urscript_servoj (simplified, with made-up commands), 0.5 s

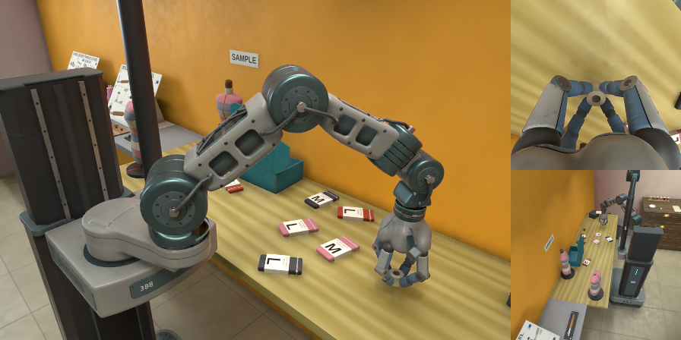R joints -17 -35 44 84 0 51 -115, 500 407 61, 0 0 -100, -97 23 0, 23, tips 0 -21 156, 21 0 157, 0 21 156, -21 0 156. Torso joints 576. Base. Camera 723 -262 634, -63 64 -44, 72 70 -1
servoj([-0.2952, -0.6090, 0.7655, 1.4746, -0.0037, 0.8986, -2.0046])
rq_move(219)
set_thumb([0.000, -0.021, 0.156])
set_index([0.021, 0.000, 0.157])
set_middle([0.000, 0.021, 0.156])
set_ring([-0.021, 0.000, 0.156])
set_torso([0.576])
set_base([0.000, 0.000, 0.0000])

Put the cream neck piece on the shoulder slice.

servoj([-0.3297, -0.7460, 0.4390, 1.7782, -0.0022, 0.9244, -1.5523])
rq_move(242)
set_thumb([0.000, 0.002, 0.143])
set_index([-0.015, 0.000, 0.132])
set_middle([0.000, -0.015, 0.132])
set_ring([0.015, 0.000, 0.132])
set_base([0.000, 0.000, -0.0003])
